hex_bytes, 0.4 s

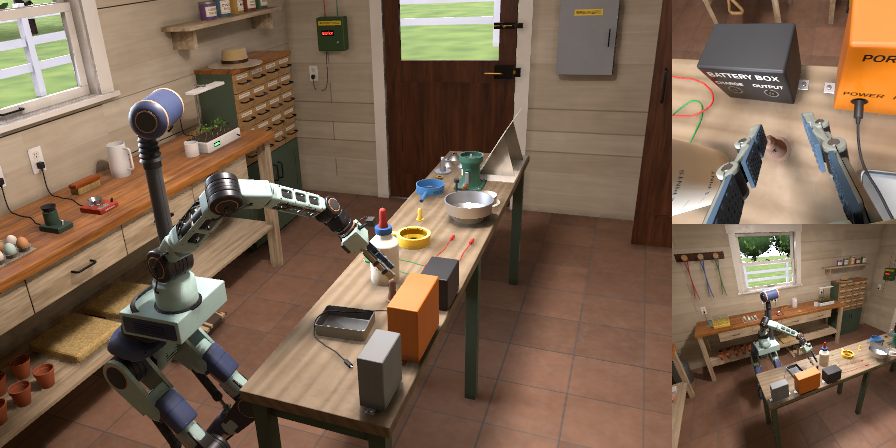R 99 939 1766, 63 77 0, -2 2 -100, 46. Base. Camera 1078, -3 40 92, 100 7 0

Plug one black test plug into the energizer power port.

7996CC93A7FB7F97BFAB0800800800
